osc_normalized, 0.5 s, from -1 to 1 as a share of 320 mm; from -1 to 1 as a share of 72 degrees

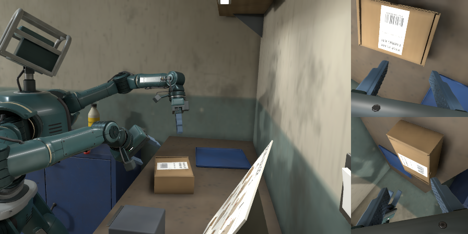R 441 -139 1058, 54 69 -49, -69 3 -72, 70. L 562 96 1079, 8 -28 -96, 4 96 -28, 70. Base. Camera 461 -1090 1352, 7 98 -18, 100 -7 3

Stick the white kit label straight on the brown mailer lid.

done
